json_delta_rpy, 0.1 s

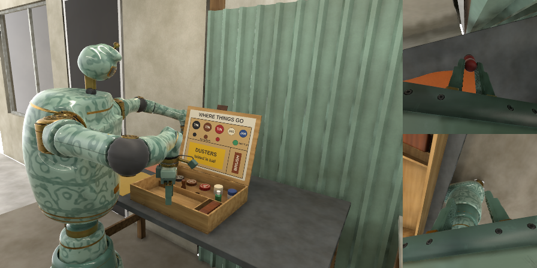R 385 -134 160, 1 0 -100, 5 -100 0, 53. L 414 686 110, 22 12 -97, 49 -87 0, 20. Base. Camera 496 -987 599, -1 97 -23, 100 2 4

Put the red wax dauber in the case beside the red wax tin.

{"left": {"position": {"x": -10.4, "y": -11.4, "z": 6.2}, "rotation": {"roll": 0.1, "pitch": 0.0, "yaw": -2.5}, "grip": 0.13}}
